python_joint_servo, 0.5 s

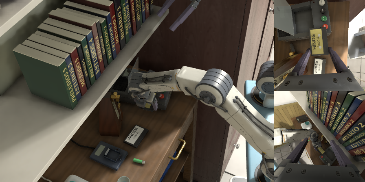R joints 14 -10 84 37 72 131, 672 -139 506, 63 44 -64, 57 -82 0, 80. L joints -22 42 78 25 55 86, 757 -98 101, -1 -37 -93, -98 19 -7, 63. Torso joints 718. Camera 545 859 1257, 17 -66 -74, -98 -17 -8
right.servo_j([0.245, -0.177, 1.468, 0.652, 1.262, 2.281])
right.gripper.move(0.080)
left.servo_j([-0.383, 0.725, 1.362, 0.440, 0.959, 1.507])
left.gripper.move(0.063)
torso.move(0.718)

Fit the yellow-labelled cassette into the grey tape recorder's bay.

left.servo_j([-0.544, 0.986, 0.886, 0.356, 1.038, 1.808])
left.gripper.move(0.057)
